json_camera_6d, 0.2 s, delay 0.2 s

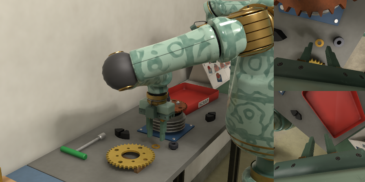R 312 -135 1488, 0 95 32, -43 -28 86, 30. L 64 149 1187, -1 95 32, 83 18 -53, 38. Base. Camera 1402, 0 -95 -32
{"right": {"position": [0.312, -0.135, 1.488], "rotation": [-0.901, 0.139, -0.411, -0.434, -0.283, 0.856], "gripper": 0.030}, "left": {"position": [0.064, 0.149, 1.187], "rotation": [0.564, -0.262, 0.783, 0.826, 0.185, -0.533], "gripper": 0.038}, "base": [0.000, 0.000, 0.000]}

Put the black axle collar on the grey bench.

{"right": {"position": [0.312, -0.135, 1.488], "rotation": [-0.901, 0.139, -0.411, -0.434, -0.283, 0.856], "gripper": 0.030}, "left": {"position": [0.081, 0.053, 1.206], "rotation": [0.678, -0.235, 0.696, 0.735, 0.223, -0.640], "gripper": 0.038}, "base": [0.000, 0.000, 0.000]}
